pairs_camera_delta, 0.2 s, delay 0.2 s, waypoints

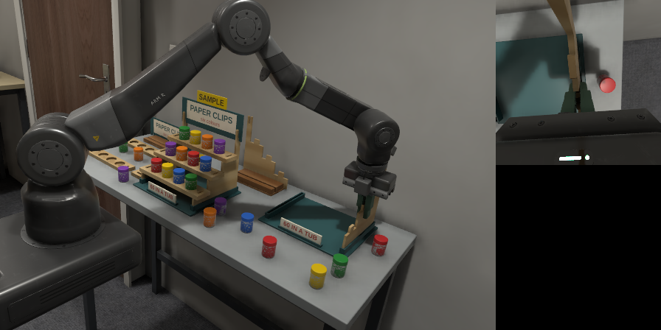R 289 117 961, 2 86 50, 77 31 -56, 6. Base. Camera 1358, 9 -92 -38

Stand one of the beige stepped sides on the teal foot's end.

position x=-1 y=+13 z=+6 rotation rx=-0.4 ry=-0.2 rz=-0.3 grip=-6 | base forward=+0 left=+0 turn_left=+0.0
